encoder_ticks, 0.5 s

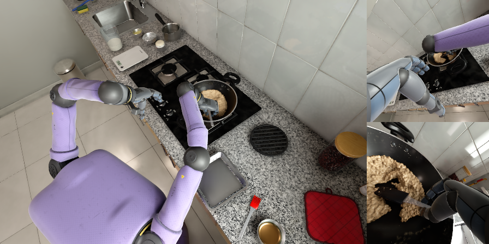R joints 125 2 -103 50 77 -105 97, 681 -124 93, -4 -4 -100, 53 -85 1, 6, tips 17 26 106, 26 48 107, 7 48 107. L joints 151 14 -85 87 100 -98 74, 477 23 279, 0 0 -100, -100 0 0, 83, tips 17 11 104, 26 -92 107, 7 -92 107. Torso joints 198. Camera 201 -420 891, 39 39 -83, 57 -81 -12
3472,2066,878,2615,2927,852,3151,6,17,26,106,26,48,107,7,48,107,3766,2212,1085,3036,3183,928,2886,83,17,11,104,26,-92,107,7,-92,107,198

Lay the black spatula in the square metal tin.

3479,2077,883,2634,2928,849,3170,0,21,61,88,26,25,92,7,35,100,3766,2212,1085,3036,3183,928,2886,83,17,11,104,26,-92,107,7,-92,107,198
